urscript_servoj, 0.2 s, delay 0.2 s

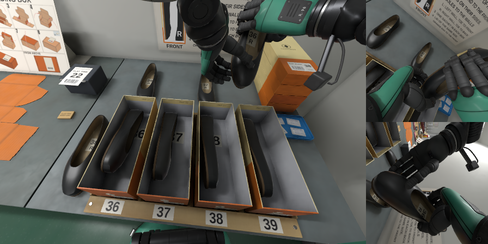R joints 98 85 -72 128 74 -29 -32, 561 -221 263, 84 -7 -54, 24 93 26, 48, tips 15 11 124, 21 74 125, 4 72 125, -12 71 121, -27 88 110. L joints 129 16 -102 102 91 -50 149, 488 -179 213, -3 -86 -51, -69 -35 64, 43, tips 15 -17 124, 21 -75 125, 4 -75 126, -13 -76 122, -27 -82 109. Torso joints 173. Base. Head -5 41. Camera 176 -7 407, 60 -6 -80, -8 -100 2
servoj([1.7095, 1.4861, -1.2631, 2.2330, 1.2906, -0.5006, -0.5568]) # right
rq_move(129) # right
set_thumb([0.015, 0.011, 0.124]) # right
set_index([0.021, 0.074, 0.125]) # right
set_middle([0.004, 0.072, 0.125]) # right
set_ring([-0.012, 0.071, 0.121]) # right
set_little([-0.027, 0.088, 0.110]) # right
servoj([2.2489, 0.2870, -1.7803, 1.7755, 1.5818, -0.8670, 2.6058]) # left
rq_move(140) # left
set_thumb([0.015, -0.017, 0.124]) # left
set_index([0.021, -0.075, 0.125]) # left
set_middle([0.004, -0.075, 0.126]) # left
set_ring([-0.013, -0.076, 0.122]) # left
set_little([-0.027, -0.082, 0.109]) # left
set_torso([0.173])
set_base([0.000, 0.000, 0.0000])
set_head([-0.0796, 0.7108])

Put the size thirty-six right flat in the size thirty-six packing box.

servoj([1.7095, 1.4865, -1.2630, 2.2327, 1.2942, -0.5009, -0.5587]) # right
rq_move(168) # right
set_thumb([0.015, 0.048, 0.115]) # right
set_index([0.021, 0.054, 0.120]) # right
set_middle([0.005, 0.061, 0.122]) # right
set_ring([-0.012, 0.065, 0.120]) # right
servoj([2.2469, 0.2755, -1.7789, 1.7695, 1.5766, -0.8677, 2.6156]) # left
rq_move(203) # left
set_thumb([0.015, -0.023, 0.124]) # left
set_index([0.021, -0.067, 0.125]) # left
set_middle([0.004, -0.066, 0.126]) # left
set_ring([-0.013, -0.068, 0.122]) # left
set_little([-0.027, -0.073, 0.109]) # left
